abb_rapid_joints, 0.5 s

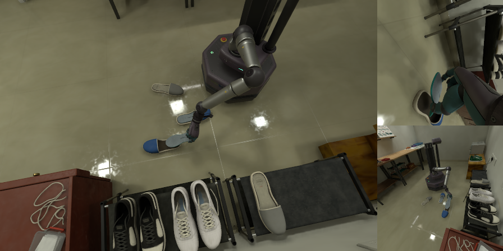R joints -38 80 -46 91 -28 -39 19, 671 48 137, 42 -39 -82, 69 73 0, 41, tips 15 9 125, 16 84 126, 6 45 63, -10 43 56, -22 42 51. Torso joints 78. Base. Camera 946 308 1308, -27 -25 -93, -61 79 -3
MoveAbsJ [-38.3,79.9,-46.3,91.1,-28.1,-39.0,19.2], vmax, fine, tool0;
g_MoveTo 40.7;
Set_thumb [15.3,9.1,124.5];
Set_index [15.5,84.3,125.8];
Set_middle [6.2,45.3,62.5];
Set_ring [-9.9,42.8,56.0];
Set_little [-21.9,42.0,50.7];
Set_torso [77.8];
Set_base [0.0,0.0,0.0];

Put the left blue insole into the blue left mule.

MoveAbsJ [-35.0,85.8,-45.4,85.1,-24.6,-39.1,18.0], vmax, fine, tool0;
g_MoveTo 25.8;
Set_thumb [15.6,22.3,123.6];
Set_index [16.3,71.1,125.0];
Set_middle [6.3,45.4,62.5];
Set_ring [-10.0,42.6,55.9];
Set_little [-21.6,42.0,50.6];
Set_base [0.0,-0.2,0.0];
